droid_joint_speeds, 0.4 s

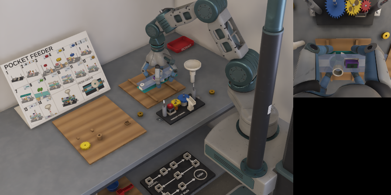R joints 26 -45 26 102 0 52 -26, 581 48 86, -1 0 -100, 71 70 -1, 78, tips 0 -48 156, 48 0 157, 0 49 157, -49 0 157. Torso joints 564. Base. Camera -590 934 1148, 65 -44 -62, -61 -79 -8

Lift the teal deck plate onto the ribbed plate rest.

[-0.01, 0.02, 0.17, 0.03, 0.00, -0.20, -0.01, 0.61, 0.000, 0.000, 0.000, 0.000, 0.000, 0.000, 0.000, 0.000, 0.000, 0.000, 0.000, 0.000, 0.000, 0.000, 0.000, 0.000]
